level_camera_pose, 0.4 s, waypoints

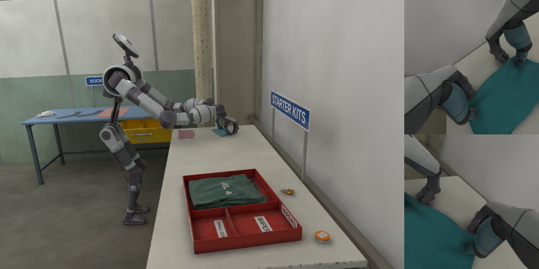R 217 716 2364, 0 100 0, 95 0 31, 31, tips 21 32 153, 30 84 155, 6 83 155. L 157 713 2536, 1 100 0, -100 1 -1, 34, tips 21 -31 153, 30 -85 154, 6 -85 154. Base. Camera 1539, -1 29 96, 100 4 0
R554679841500600500595500531031t500500500i500500500m500500500 L539678884501600500400501499034t500500500i500500500m500500500 B500500500

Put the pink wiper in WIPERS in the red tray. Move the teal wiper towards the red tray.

R554660838500600500595500531050t500491500i500509500m500509500 L539660884501600500400501499050t500508500i500492500m500492500
